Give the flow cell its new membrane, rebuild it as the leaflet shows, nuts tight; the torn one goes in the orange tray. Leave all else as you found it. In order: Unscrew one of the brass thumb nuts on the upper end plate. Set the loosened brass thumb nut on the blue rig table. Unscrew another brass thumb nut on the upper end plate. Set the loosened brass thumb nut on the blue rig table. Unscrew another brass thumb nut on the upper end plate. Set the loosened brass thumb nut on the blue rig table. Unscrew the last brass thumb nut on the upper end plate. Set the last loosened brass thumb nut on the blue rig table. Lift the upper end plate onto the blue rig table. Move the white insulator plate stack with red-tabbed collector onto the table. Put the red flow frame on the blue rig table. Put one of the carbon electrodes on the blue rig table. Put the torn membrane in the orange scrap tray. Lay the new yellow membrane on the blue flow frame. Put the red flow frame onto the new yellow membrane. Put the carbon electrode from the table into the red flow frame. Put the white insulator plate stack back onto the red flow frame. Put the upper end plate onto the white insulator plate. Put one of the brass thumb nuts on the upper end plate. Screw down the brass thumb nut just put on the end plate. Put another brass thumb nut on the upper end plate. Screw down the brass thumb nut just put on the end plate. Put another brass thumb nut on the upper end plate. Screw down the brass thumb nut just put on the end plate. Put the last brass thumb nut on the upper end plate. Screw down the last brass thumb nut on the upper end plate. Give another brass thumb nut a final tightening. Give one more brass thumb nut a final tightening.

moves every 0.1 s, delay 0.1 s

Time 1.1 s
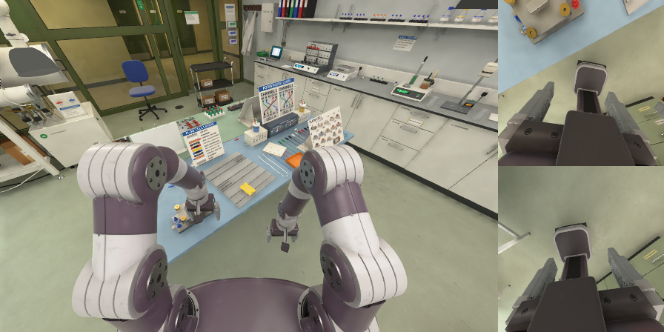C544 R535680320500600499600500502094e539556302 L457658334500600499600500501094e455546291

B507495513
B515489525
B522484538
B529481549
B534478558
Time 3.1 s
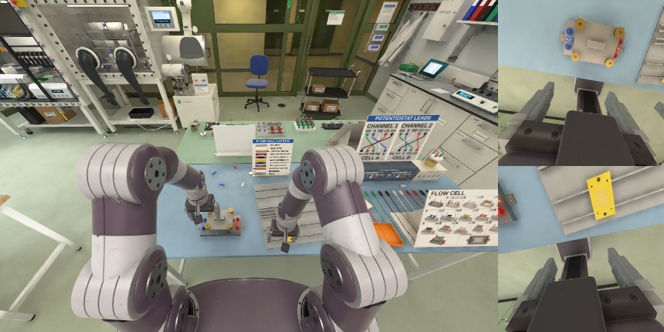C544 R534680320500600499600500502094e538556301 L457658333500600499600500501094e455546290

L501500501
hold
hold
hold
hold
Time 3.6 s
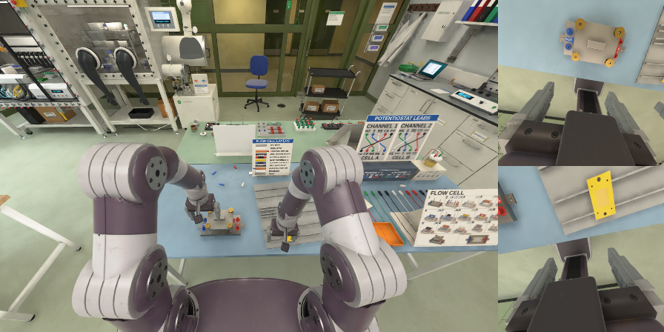C544 R534681320500600499600500502094e538556301 L457658334500600499600500501094e455546290

hold
R512496497501500500500 L503503504500516500500
R526493493 L507507509501532500500
R537491490 L509507510501537500500
R543489488 L508507510501538501500
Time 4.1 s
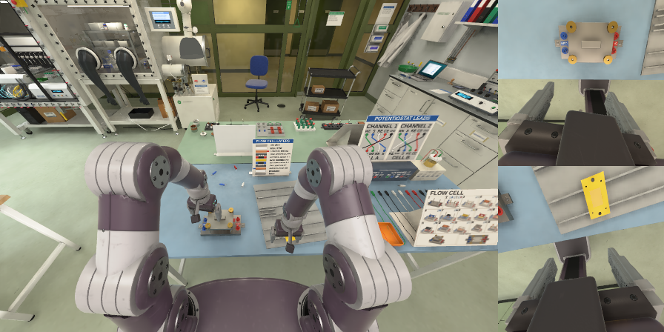C544 R540679319500600500600500502094e543554300 L459660336500600500597500477094e456547293

R545489487 L507507510501538500500
R543489487 L507508510500538500500
R535491490 L507508510500538500500
R526493493 L507508510501538500500
R514496495 L507507510501537500500
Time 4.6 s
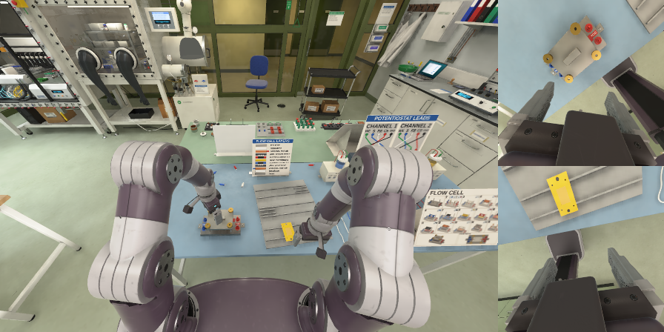C544 R561674314499600500600501502094e557550293 L462664342500600499556499417094e458552300

L507507510501537500500
L507507510500538500500
L506508510500538500500
L507507510501537500500
L507507510501537500500
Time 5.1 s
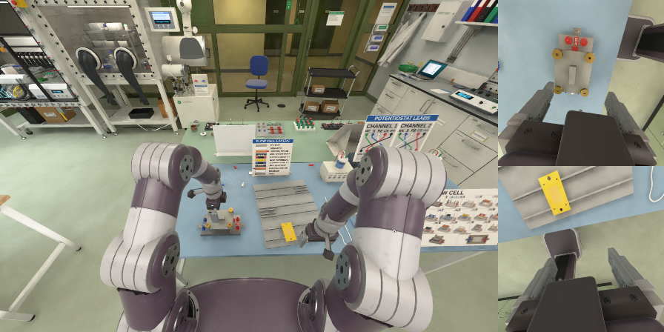C544 R565673313500600500600500502094e559549292 L467669348500600499487499401094e460557306

R500499499 L507507510501538500500
L507507510501538500500
L507508510500537500500
L507508510500537500500
L507507510501538500500
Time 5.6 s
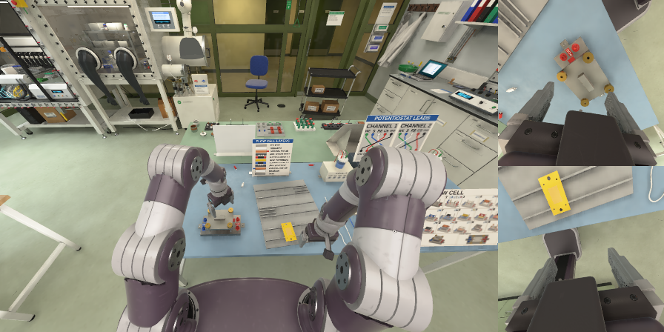C544 R565673313500600500600500502094e559549292 L471674354500600499424499435094e463562311

L506506509501535500500
L503504505501521500500
hold
L500499499
hold
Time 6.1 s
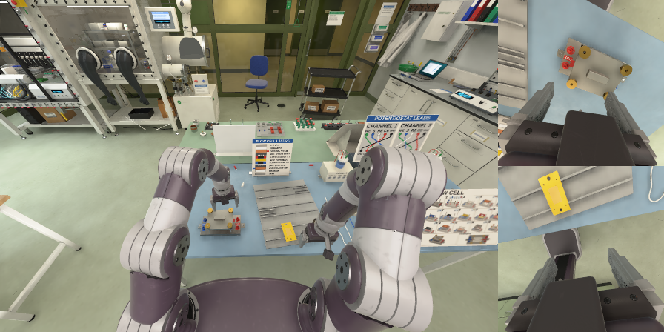C544 R565673313500600500600500502094e559549291 L473677358500600500403500478094e464566314

hold
hold
L499499499
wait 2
L502508503500502500482
L505517507500505500460
R500499499 L507522510500506500500
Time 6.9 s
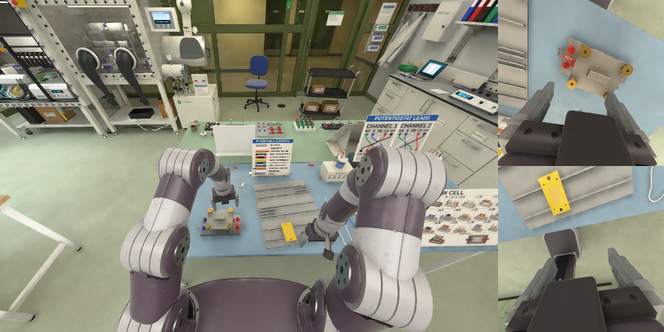C544 R565673313500600500600500502094e559549292 L474678359500600500402500478088e465567315

L507523511500505499484
R499499499 L505523508500504499500
L503521504501503500497
L502519501501502500500
L501517500
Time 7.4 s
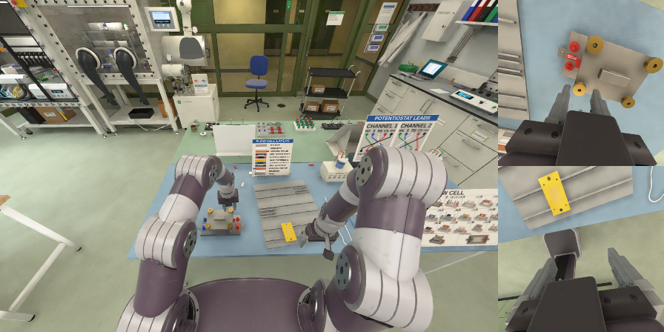C544 R565673313500600500600500502094e559549291 L477691364500600499401500487038e467578322

L500510499
hold
L499499499
hold
L499499499500496500477
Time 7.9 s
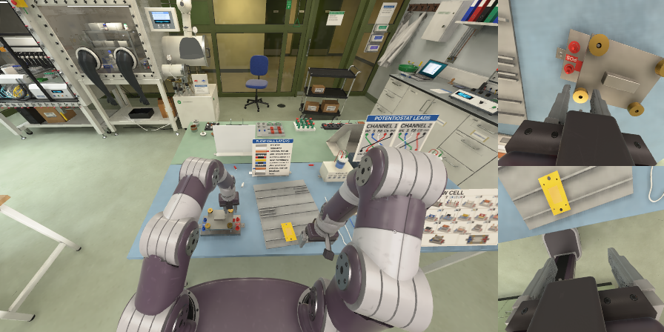C544 R565673313500600500600500502094e559549291 L477696364500600500401500488038e468582323

L499499500500475500500
L499499500500453500500
L499499500500443500500
L499499500500442500500
L499499500500441500500
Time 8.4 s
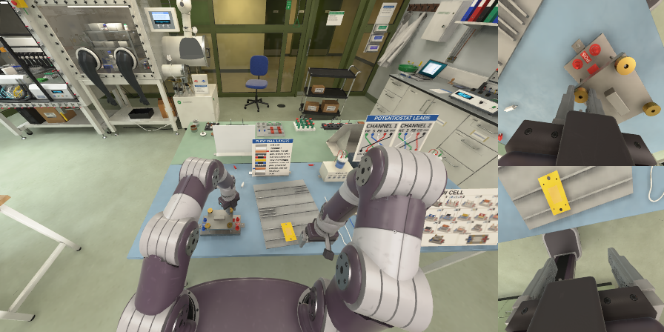C544 R565673313500600500600500502094e558549291 L477696364500600500432500427024e468582324

L498499500501440500500
L498499500501442500500
L498499499500442499500
L498499499500442499500
L498499499500441500500
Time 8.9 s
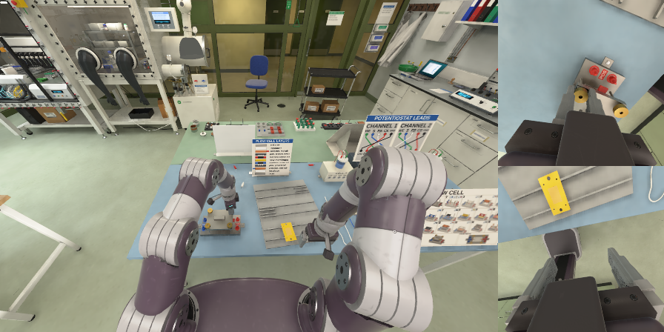C544 R565673313500600500600500502094e558549291 L477696364500600500537500407024e468582323

L498499499500441500500
L498499499500442500500
L499499499500442500500
L499499499500441500500
L499499499500442499500
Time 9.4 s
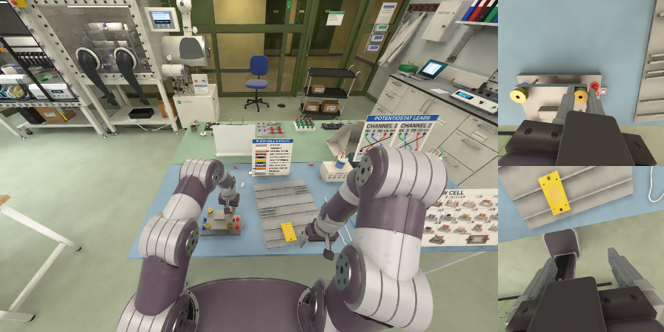C544 R565673313500600500600500502094e558549291 L477696364500600500600500493024e468582323

L499499499500442499500
L499499499500442499500
L499499499500442499500
L499499499500442499500
L500499499501442500500
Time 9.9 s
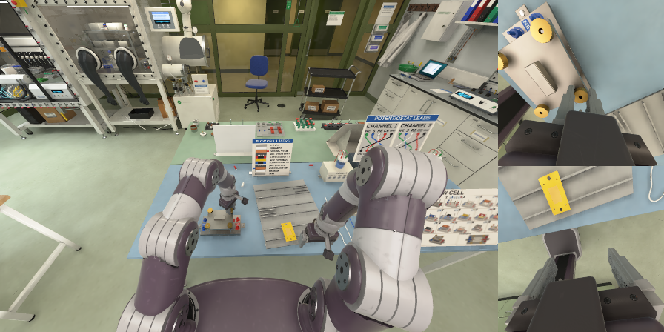C544 R565673313500600500600500502094e558549291 L477696364500600499549501587024e468582323

L500499499501441500500
L500499499501441499500
L500499499501442499500
L500499499500451500510
L500499500500493500509
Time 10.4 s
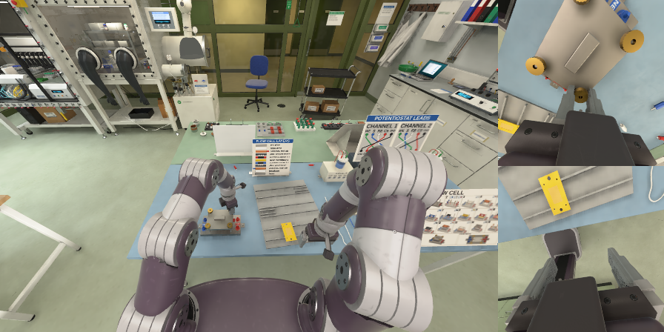C544 R565673313500600500600500502094e559549291 L477696364500600500444500583024e468582323

L499499500501536500500
L499499499501554500500
L500499498500558500500
L500499499500559500500
L499499499500558501500
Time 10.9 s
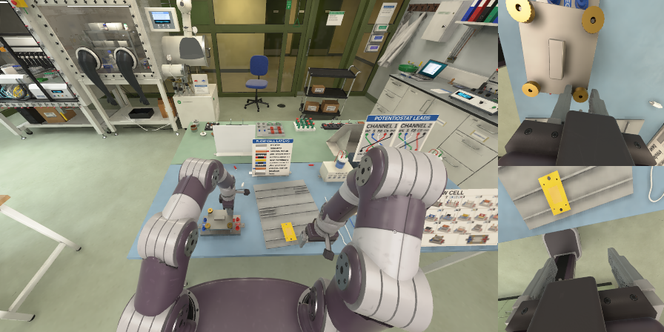C544 R565673313500600500600500502094e559549291 L477695364500600500514500599033e468582323

Re500500500 L499499499500558501500e501498503
L500499499500558500500
L499500499500558500500
L499500499500559500500
L500499499500558500500
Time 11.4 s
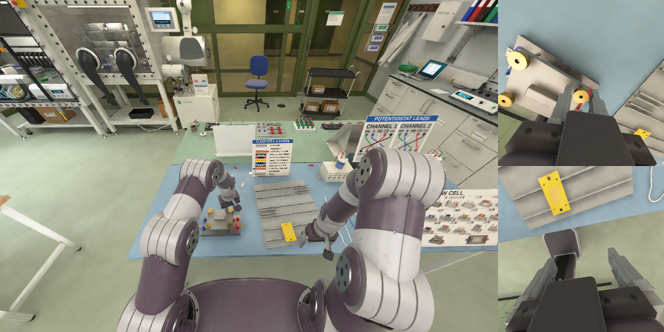C544 R565673313500600500600500502094e559550291 L477696364500600500595500530033e468582324

L500499499500558501500
L499499499500559501500
L499499499500559500500
L499499499500558500500
L500499499500558500500
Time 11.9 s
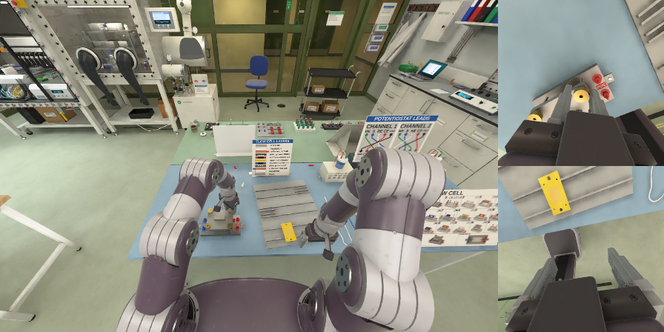C544 R565673313500600500600500502094e558550291 L477696364500600500568500427033e468582324

L500499499500557500500
L500499499501558501500
L499499499501559501500
L499499499500558500500
L499499499500558500500
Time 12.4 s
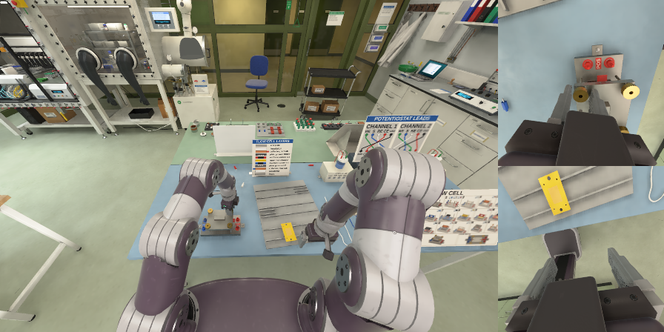C544 R565673313500600500600500502094e558550291 L477696364500600500465500406033e468582323

L500499499500559500500
L500499499500558500500
L500499499501553500500
L499499499501534500500
L499499499500511500500
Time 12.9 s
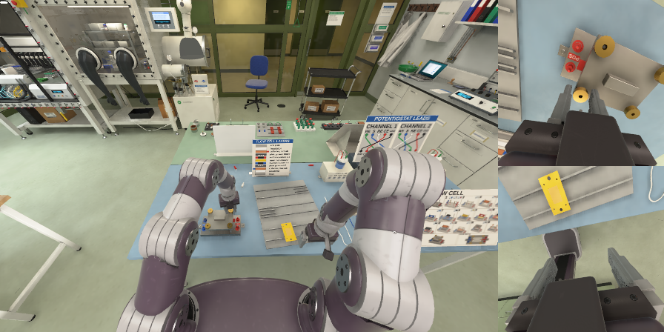C544 R565673313500600500600500502094e559550291 L477696364500600500401500483033e468582323

hold
hold
L500499500500475500486
L500499500500450500500
L499499499500442500500
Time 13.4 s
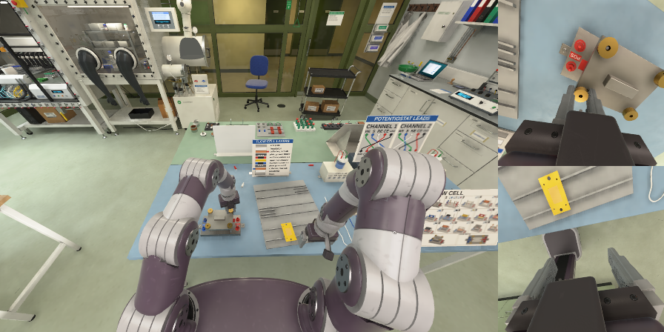C544 R565673313500600500600500502094e559550291 L477696364500600500407500463024e468583323

L499499499500441500500
L500499499501441500493
L500499499501442500504
L500499499500442499500
L500499499500443499500
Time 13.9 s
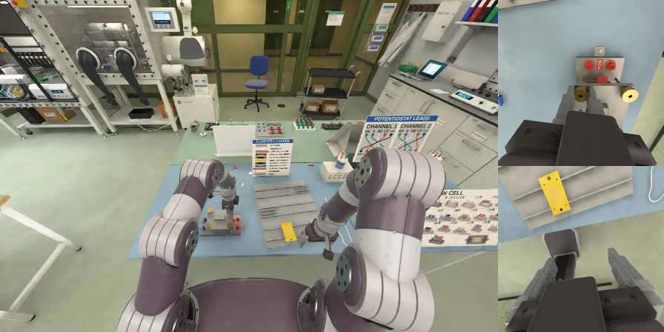C544 R565673313500600500600500502094e559550291 L477696364499600500494500400024e468583323

L500499500500442499500
L500499500500441499500
L500499500500442499500
L500499500501443500500
L499499500501442500500
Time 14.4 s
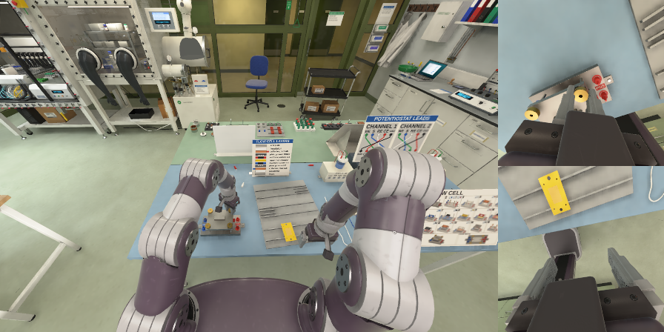C544 R565673313500600500600500502094e559550291 L477696364500600500587500451024e468583324

L499499500500442499500
L499499500500442499500
L499499500501442499500
L499499500501441500500
L499499500501442500500
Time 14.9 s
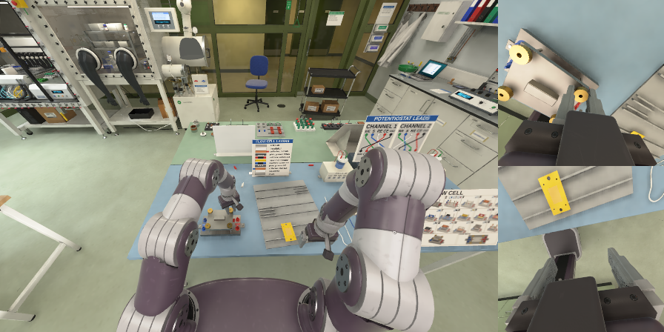C544 R565673313500600500600500502094e558550291 L477696364500600499582501558024e468583323

L499499500501443499500
L499499500501443499500
L499499500501441500500
L499499500500442500500
L499499499501442500500
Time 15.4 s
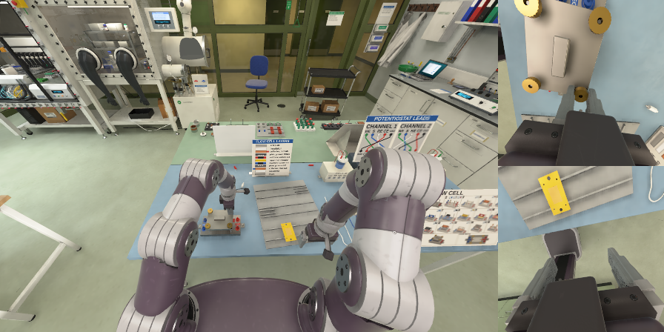C544 R565673313500600500600500502094e558550291 L477696364500600499484501599024e468583323

L499499499501450500510
L499499499500491500509
L499500499500536500500
L499500499501555500500
L499499499501559500500
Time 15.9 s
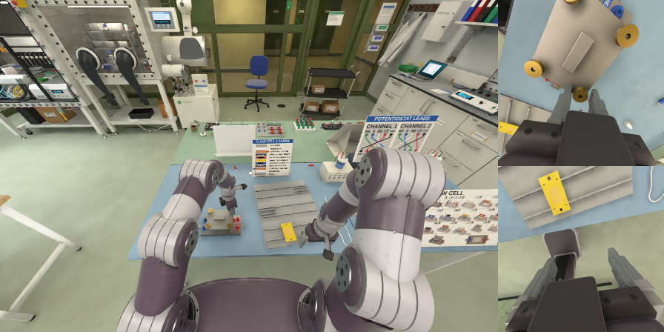C544 R565673313500600500600500502094e559550291 L477696364500600500470500595033e468583323

L499499499500558500500
L500499499500558501500
L500499499500558501500
L499499499500559500500
L499499499500558500500
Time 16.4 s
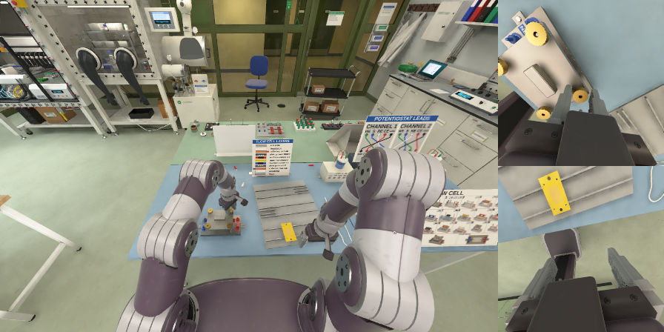C544 R565673313500600500600500502094e558550291 L477696364500600500573500569033e468583323

L500499499500558500500
L500499499500557501500
L499499499500558501500
L499499499500558500500
L499499499500558500500
